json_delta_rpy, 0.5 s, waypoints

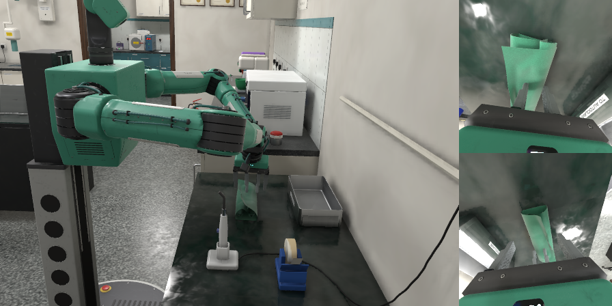R 537 31 885, 0 29 -96, -100 8 2, 90. L 549 169 807, -1 -29 -96, 100 0 -1, 30. Base. Camera 495 -1203 1421, -3 95 -32, 100 4 3

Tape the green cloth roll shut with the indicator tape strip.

{"right": {"position": {"x": 26.5, "y": -145.4, "z": 23.6}, "rotation": {"roll": -0.6, "pitch": 9.8, "yaw": -26.9}, "grip": 0.71}, "left": {"position": {"x": 0.3, "y": -0.7, "z": -0.7}, "rotation": {"roll": 0.1, "pitch": -0.1, "yaw": 0.0}}, "base": {"forward": -0.1, "left": 0.0, "turn_left": 0.0}}
